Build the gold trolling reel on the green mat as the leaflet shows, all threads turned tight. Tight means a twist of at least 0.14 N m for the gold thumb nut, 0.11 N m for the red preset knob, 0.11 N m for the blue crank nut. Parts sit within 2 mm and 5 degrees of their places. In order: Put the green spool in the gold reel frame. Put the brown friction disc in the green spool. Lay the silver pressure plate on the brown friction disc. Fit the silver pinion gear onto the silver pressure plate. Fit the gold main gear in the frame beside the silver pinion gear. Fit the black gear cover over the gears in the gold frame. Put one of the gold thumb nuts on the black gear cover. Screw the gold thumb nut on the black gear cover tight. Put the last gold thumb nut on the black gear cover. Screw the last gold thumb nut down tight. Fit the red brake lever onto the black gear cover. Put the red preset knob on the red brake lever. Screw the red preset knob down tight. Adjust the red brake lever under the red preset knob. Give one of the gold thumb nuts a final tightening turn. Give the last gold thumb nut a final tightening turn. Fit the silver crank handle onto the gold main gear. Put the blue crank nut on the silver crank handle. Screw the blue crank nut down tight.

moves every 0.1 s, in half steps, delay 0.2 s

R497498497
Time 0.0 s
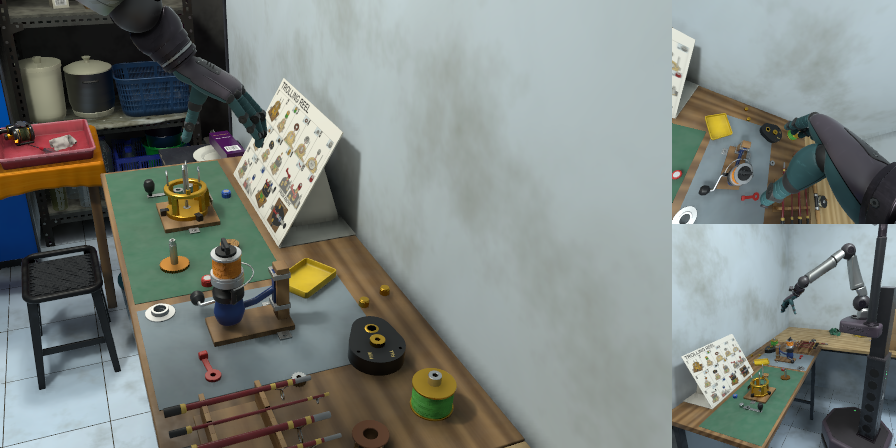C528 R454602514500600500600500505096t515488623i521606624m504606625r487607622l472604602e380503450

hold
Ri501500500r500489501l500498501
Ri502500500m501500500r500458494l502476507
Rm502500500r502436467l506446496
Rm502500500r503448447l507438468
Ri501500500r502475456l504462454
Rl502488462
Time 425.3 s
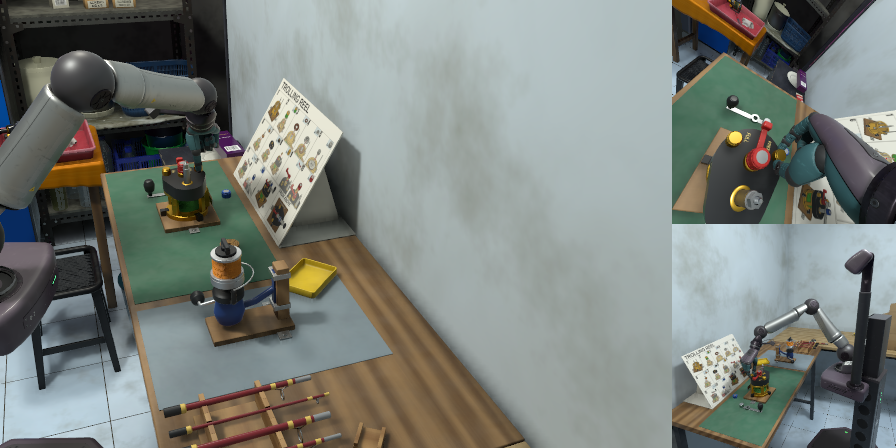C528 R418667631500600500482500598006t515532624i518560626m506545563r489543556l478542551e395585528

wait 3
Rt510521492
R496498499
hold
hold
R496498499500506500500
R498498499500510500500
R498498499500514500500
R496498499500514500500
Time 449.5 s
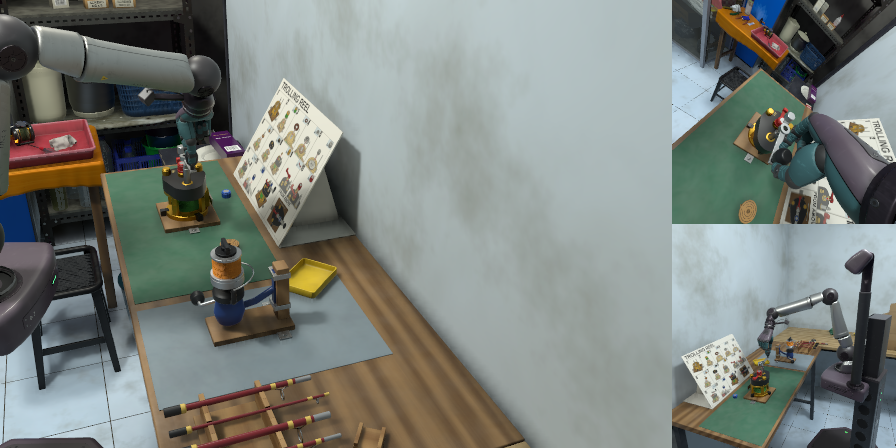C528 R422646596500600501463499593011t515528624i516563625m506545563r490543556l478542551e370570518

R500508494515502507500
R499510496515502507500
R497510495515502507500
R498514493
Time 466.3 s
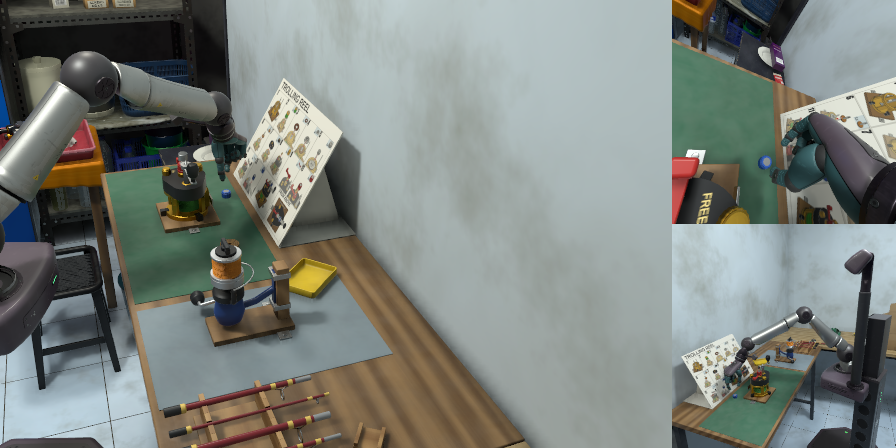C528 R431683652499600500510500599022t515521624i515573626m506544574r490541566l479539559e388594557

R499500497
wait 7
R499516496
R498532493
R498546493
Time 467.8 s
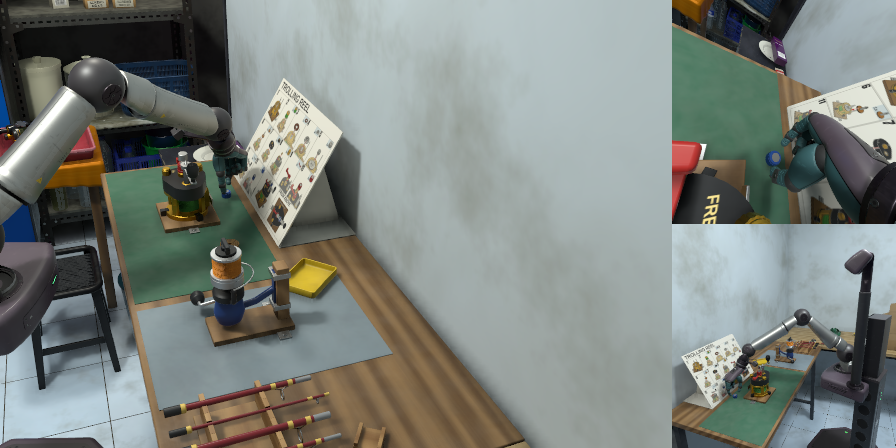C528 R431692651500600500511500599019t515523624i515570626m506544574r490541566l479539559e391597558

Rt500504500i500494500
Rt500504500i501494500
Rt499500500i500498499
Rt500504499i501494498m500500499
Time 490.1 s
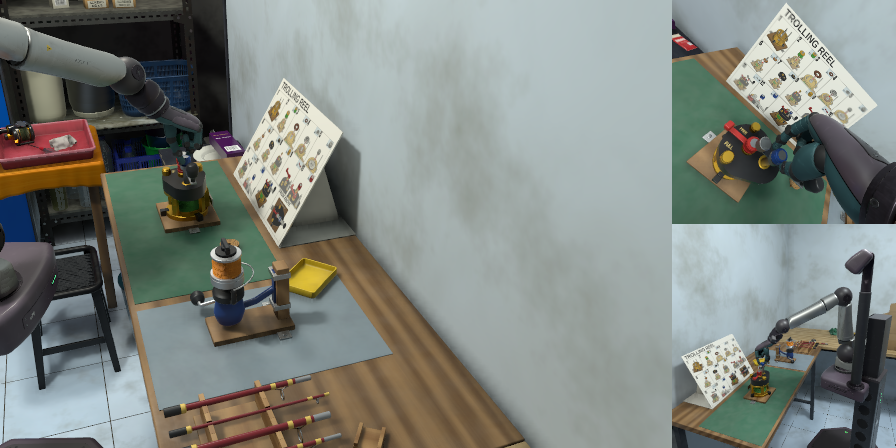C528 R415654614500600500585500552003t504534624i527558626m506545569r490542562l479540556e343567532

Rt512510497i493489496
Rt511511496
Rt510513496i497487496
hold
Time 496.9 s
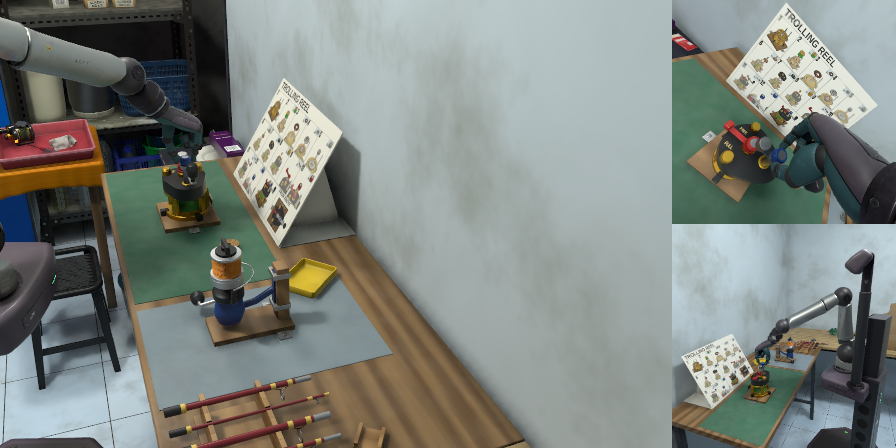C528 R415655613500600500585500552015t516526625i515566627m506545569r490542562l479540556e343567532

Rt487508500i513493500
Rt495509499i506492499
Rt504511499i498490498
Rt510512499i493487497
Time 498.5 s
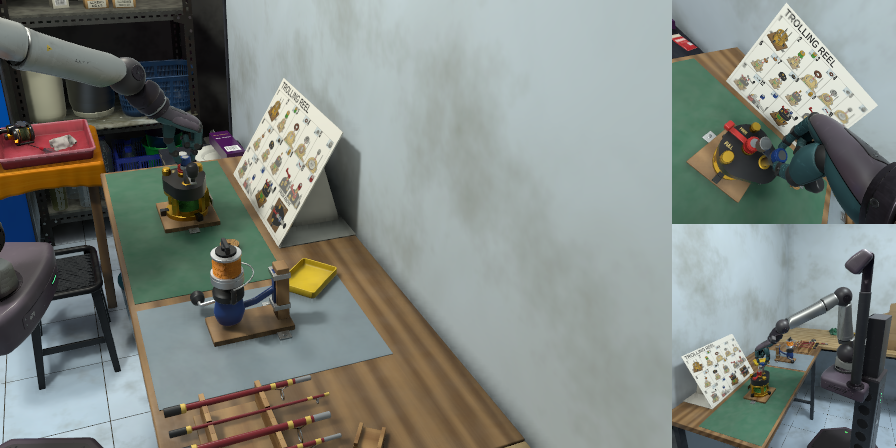C528 R415655614500600500585500552009t515530625i516563627m506545569r490542562l479540556e343567533

Rt498496499i501503499
Rt492498499i507501499
Rt486503500i512497500
Rt485507500i514493500
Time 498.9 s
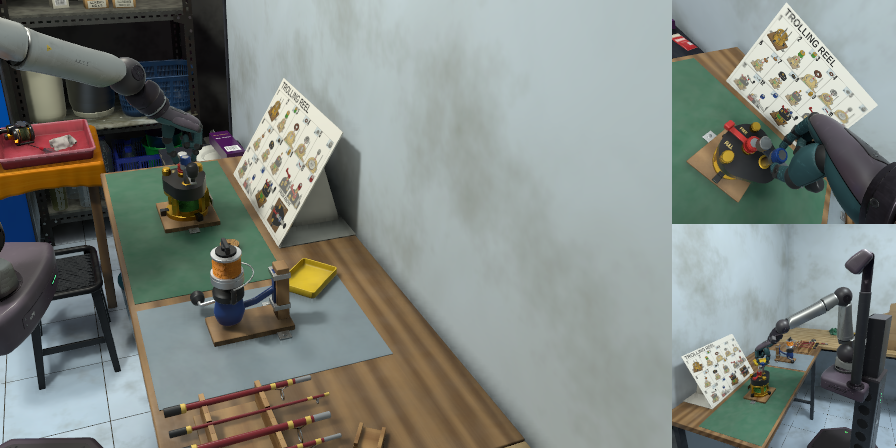C528 R415655613500600500585500552016t515525624i516567626m506545569r490542562l479540556e343567533

Rt491508500i509492500
Rt500510500i501490499
Rt507512499i494488497
Rt510512498i493487496
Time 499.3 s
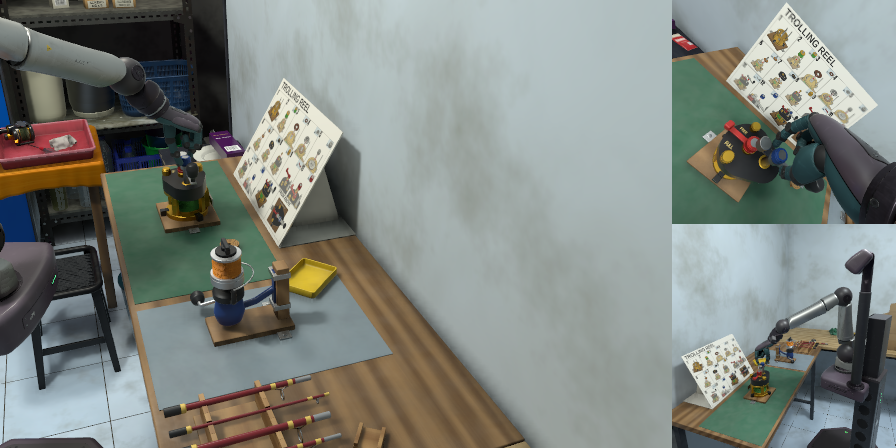C528 R415655613500600500585500552006t500532624i531560626m506545569r490542562l479540556e343567533

Rt510507499i494491497
Rt511507499
Ri494491496
Rt512508498i494491496
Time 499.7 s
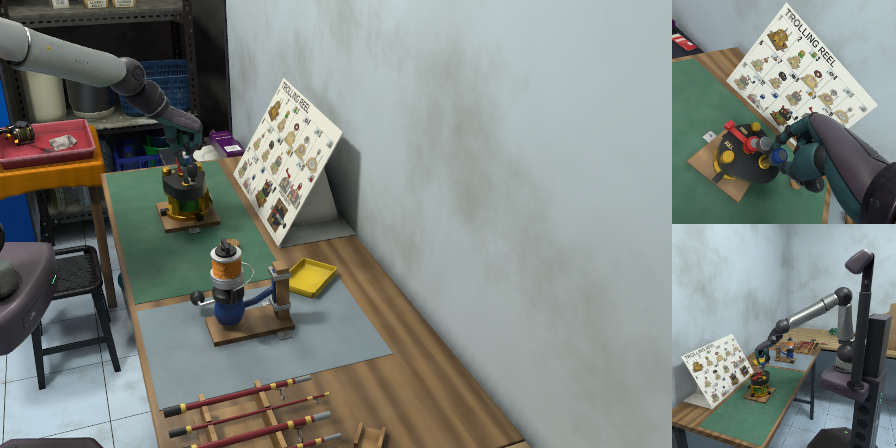C528 R415655614500600500585500552002t503535624i528558626m506545569r490542562l479540556e343567533

Rt512509497i493490495
Rt512510497i493489496
Rt511511496
Rt510512496i497487496
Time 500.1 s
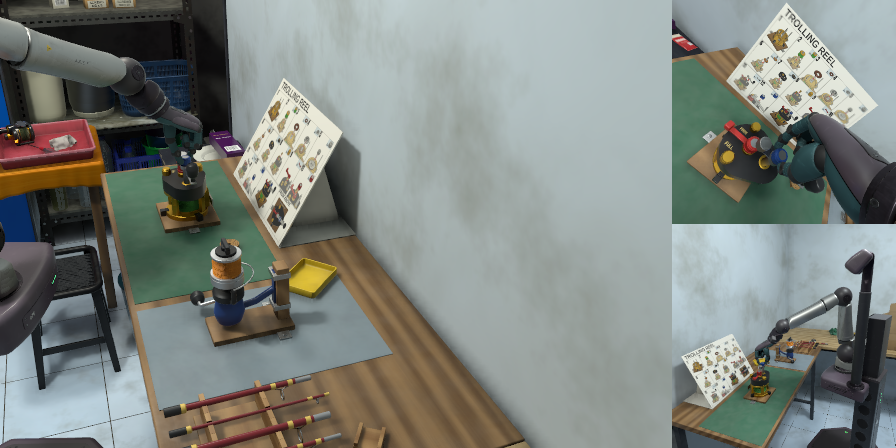C528 R415655614500600500585500552007t508531625i522562626m506545569r490542562l479540556e343567533

hold
Rt503498500i498501500
Rt502495500i499504500
Rt500495500
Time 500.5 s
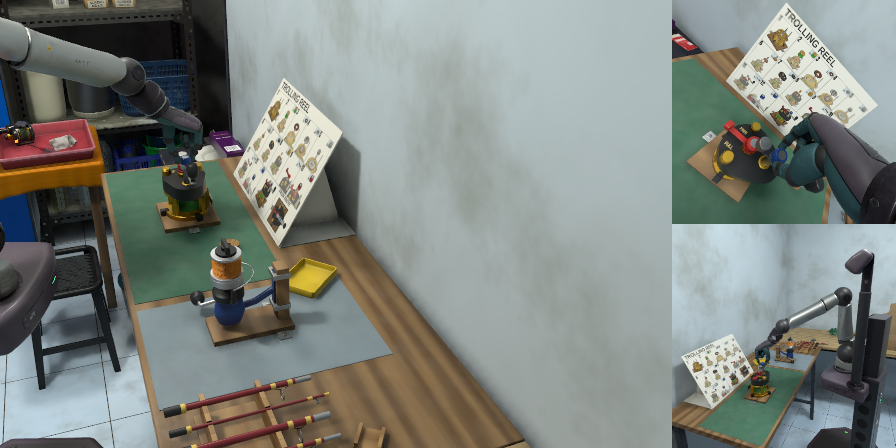C528 R415655613500600500585500552009t516530624i516563627m506545569r490542562l479540556e343567533

Rt494497500i504502499
Rt488501500i511498500
Rt484506500i514495500
Rt488508500i511492500
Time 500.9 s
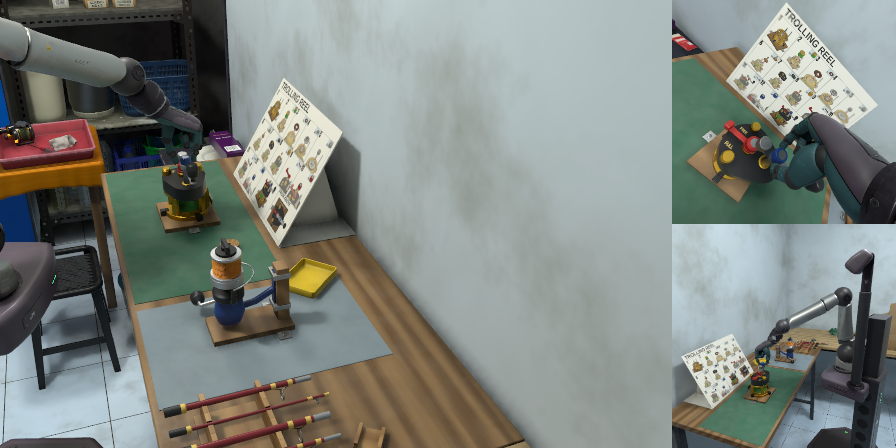C528 R415655613500600500585500552016t513525625i518567626m506545569r490542562l479540556e343567533

Rt496509500i503491499
Rt505511499i496489498
Rt510513498i493487496
Rt511508499i494490497
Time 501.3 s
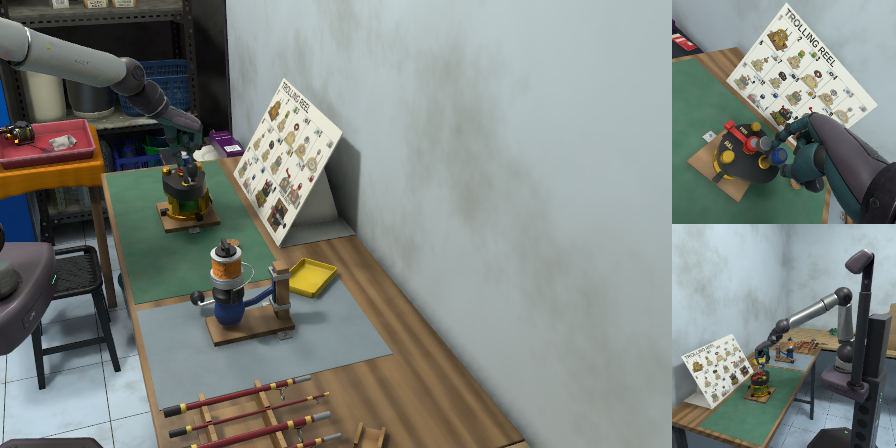C528 R415655613500600500585500552003t500534625i530558626m506545569r490542562l479540556e343567533

Rt511507499i495491497
Ri495491496
Rt511508498i494491496
Rt512509497i494490495
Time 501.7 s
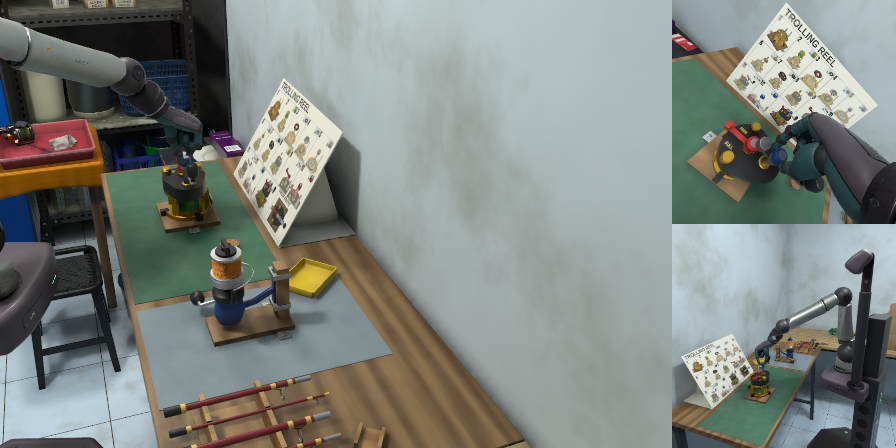C528 R415655614500600500585500552003t504534625i527558627m506545569r490542562l479540556e343567533

Rt512509497i493490496
Rt512511496
Rt511512496i496487496
Ri498487496
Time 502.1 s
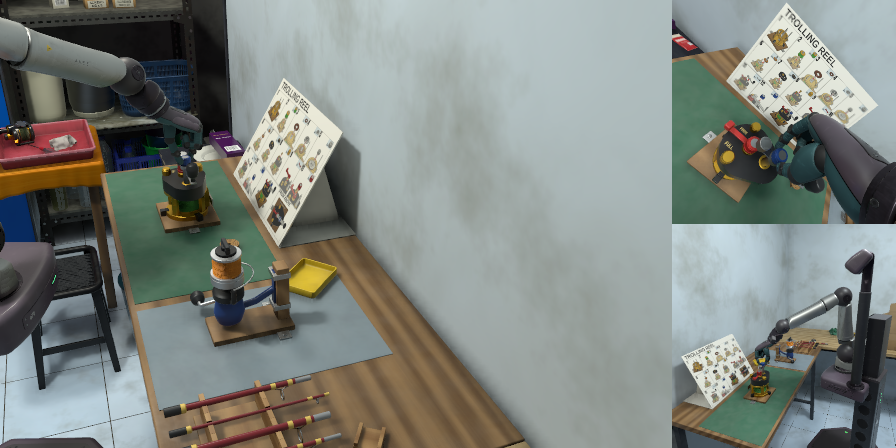C528 R415655614500600500585500552008t509531625i520562626m506545569r490542562l479540556e343567533

Rt503499500i497500500
Rt502496500i498503500
Rt501495500i499504500
Rt497496499i502502499
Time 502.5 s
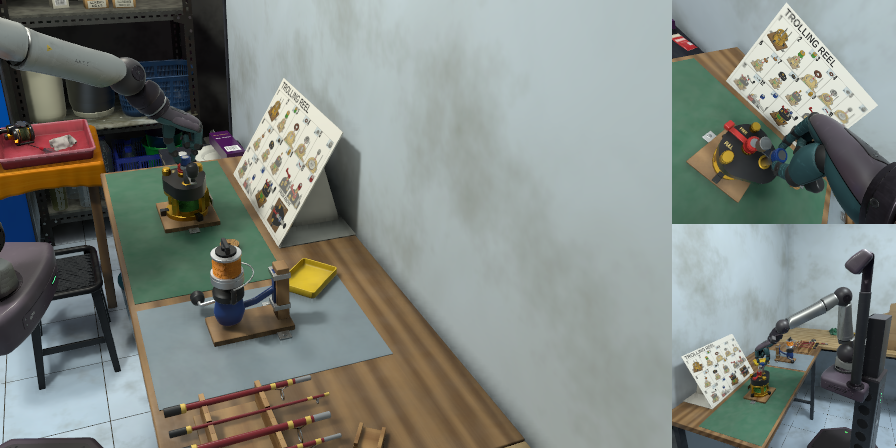C528 R415655613500600500585500552011t516529625i515564627m506545569r490542562l479540556e343567533

Rt490499500i508500500
Rt485504500i513496500
Rt486507500i514493500
Rt493509500i508492499
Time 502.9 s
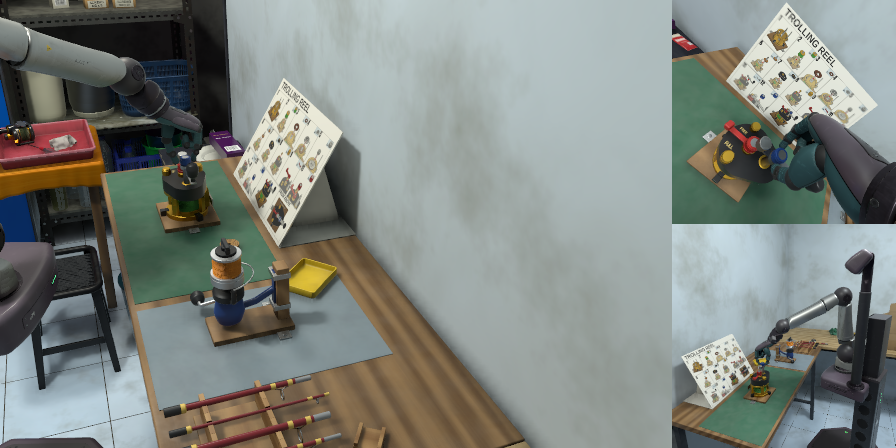C528 R415655613500600500585500552016t510525624i520566626m506545569r490542562l479540556e343567533

Rt502511499i500490498
Rt508513499i493488497
Rt510512498i493488496
Rt510507499i494491497
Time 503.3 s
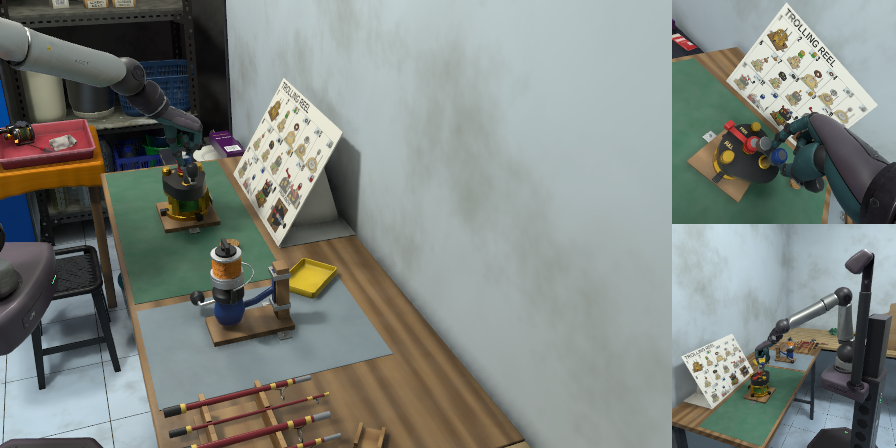C528 R415655613500600500585500552001t502535624i530557626m506545569r490542562l479540556e343567533

Rt511507499i495491497
Rt511507498i494491496
Rt512508498i494491496
R499500497t512509497i493490496
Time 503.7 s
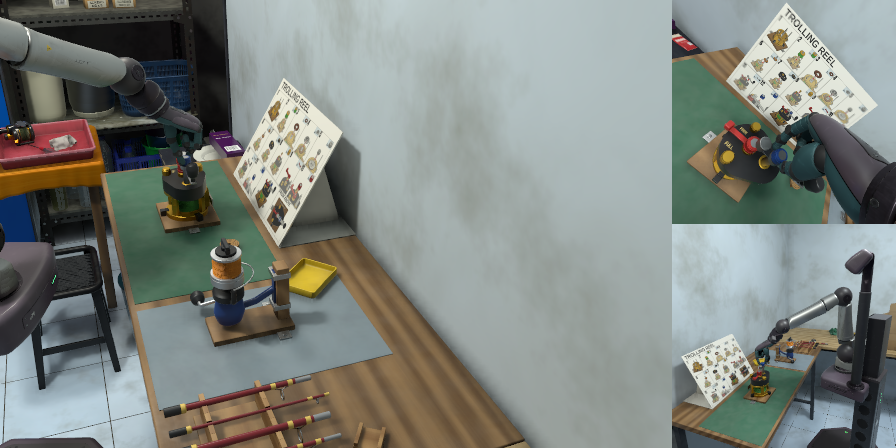C528 R415655614500600500585500552003t504534625i527558626m506545569r490542562l479540556e343567533

Rt512510497i494489496
Rt512511496i495488496
Rt510513496i497487496
hold
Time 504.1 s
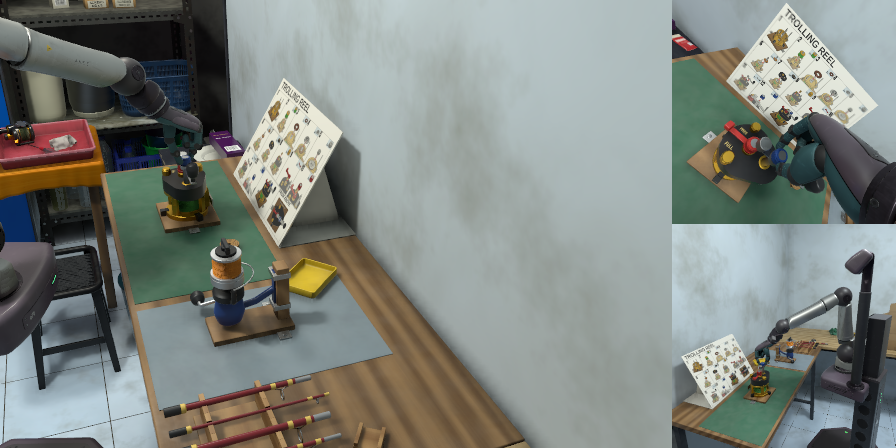C528 R415655614500600500585500552008t511530625i519562627m506545569r490542562l479540556e343567533

Rt502498500i498502500
Rt501495500i498504500
Rt499495500i500504500
Rt493497499i506501499
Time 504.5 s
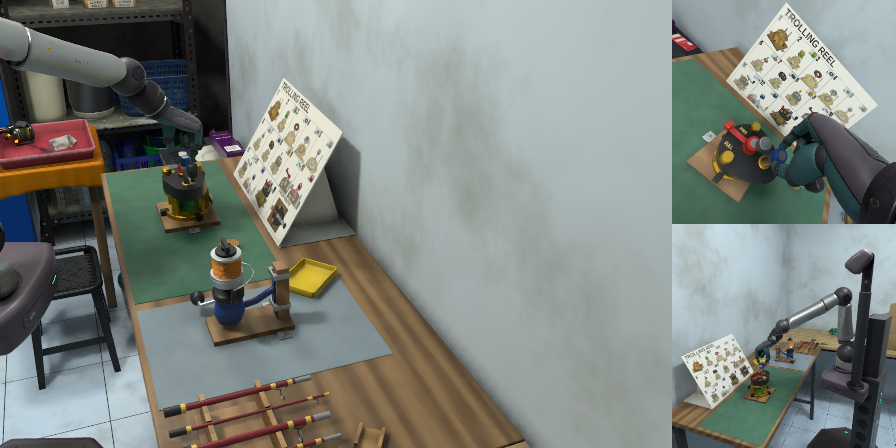C528 R415655613500600500585500552011t516529625i515564627m506545569r490542562l479540556e343567533

Rt487502500i512498500
Rt485506500i515494500
Rt490508500i510493500
Rt498510500i502491499
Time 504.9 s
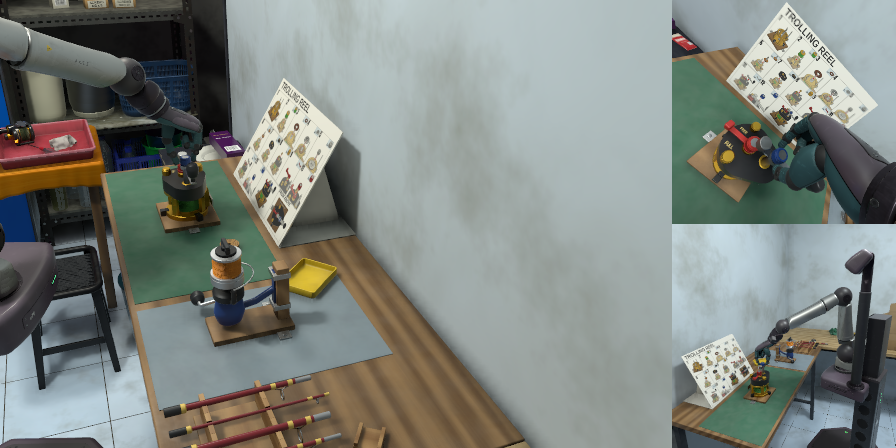C528 R415655613500600500585500552014t507526624i524566626m506545569r490542562l479540556e343567533

Rt506512499i495488497
Rt510513498i493487496
Rt511507499i494490497
Ri494491497
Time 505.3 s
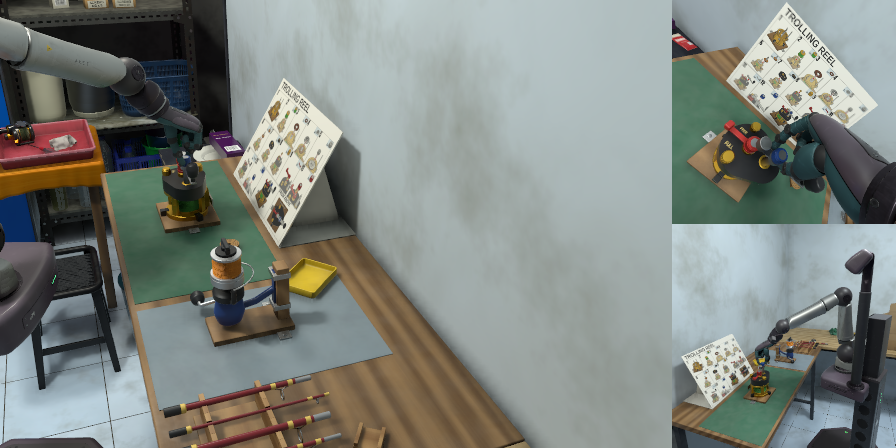C528 R415655614500600500585500552001t502535625i529557626m506545569r490542562l479540556e343567533

Rt511507498i494491496
Rt511508498i494491496
Rt512509497i494490495
Rt512510497i494489496
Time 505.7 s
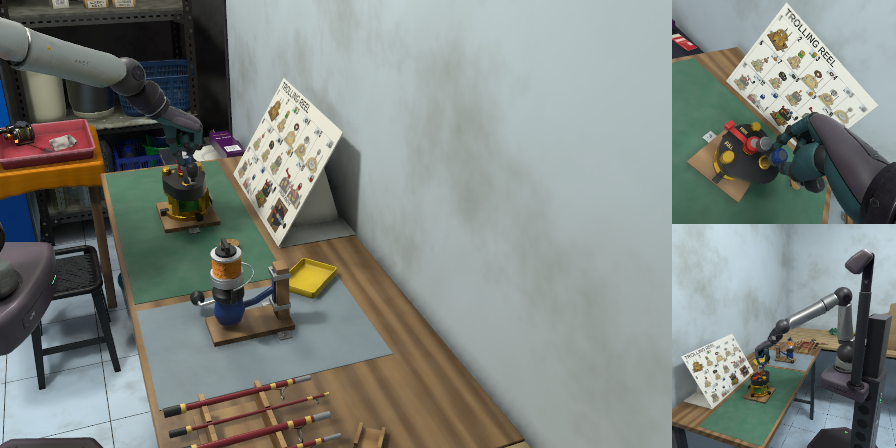C528 R415655614500600500585500552004t505533625i525559626m506545569r490542562l479540556e343567533

Ri495488496
Rt510512496i496487496
Rt508513496
Rt504499500i498500500
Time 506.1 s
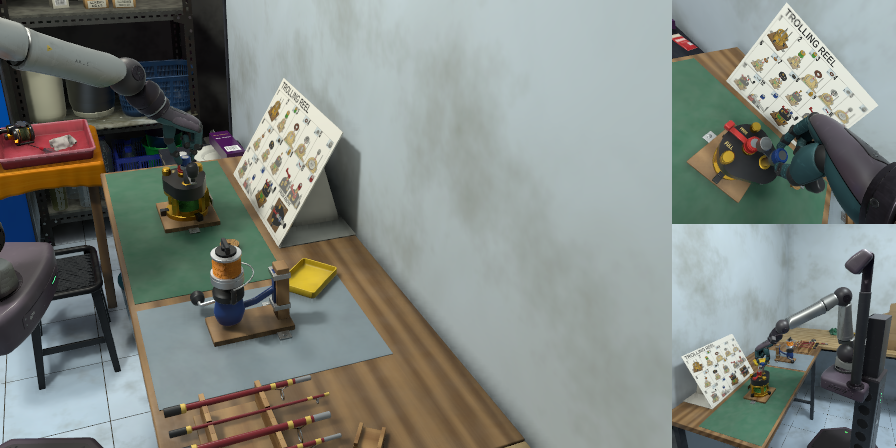C528 R415655614500600500585500552009t512530625i518563627m506545569r490542562l479540556e343567533

Rt501496500i499503500
Rt500495500i499504500
Rt495496499i503502499
Rt489500499i510499499
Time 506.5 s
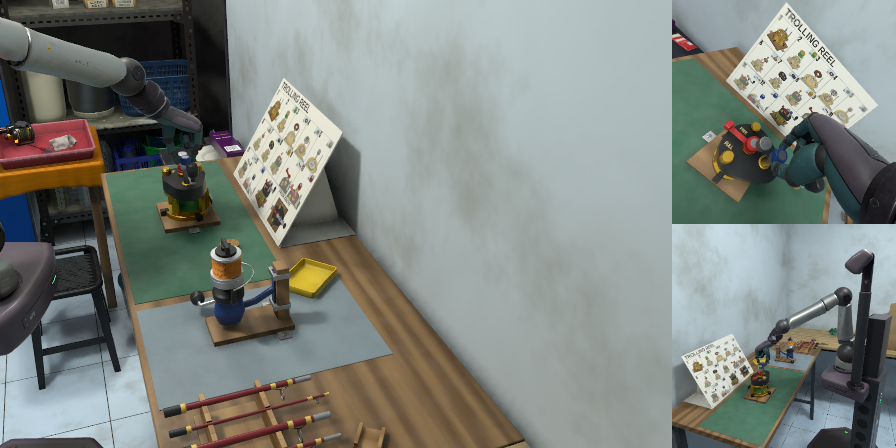C528 R415655613500600500585500552013t517528625i515565627m506545569r490542562l479540556e343567533

Rt485505500i514495500
Rt486507500i513493500
Rt495509500i506492499
Rt504511499i498490498
